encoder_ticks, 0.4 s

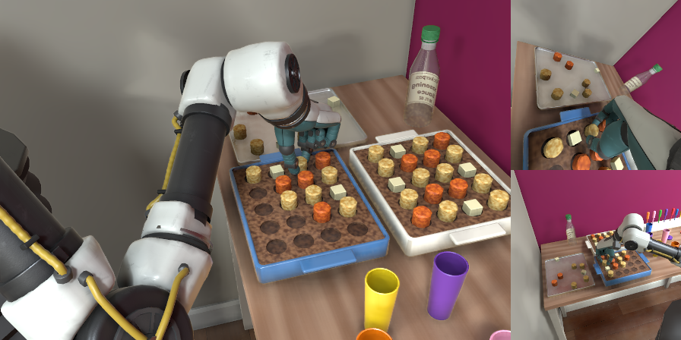R joints -1 35 125 25 -77 21, 436 -332 46, 0 0 -100, 100 -1 0, 9, tips 15 30 124, 15 63 125, 7 45 63, -10 42 56, -22 42 51. Torso joints 259. Base. Camera -72 -613 487, 64 46 -61, 53 -84 -8
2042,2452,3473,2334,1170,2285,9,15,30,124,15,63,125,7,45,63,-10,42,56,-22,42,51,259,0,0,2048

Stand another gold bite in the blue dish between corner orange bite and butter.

2046,2464,3483,2342,1162,2296,15,15,26,124,15,68,125,7,45,63,-10,42,57,-21,42,51,259,0,0,2048
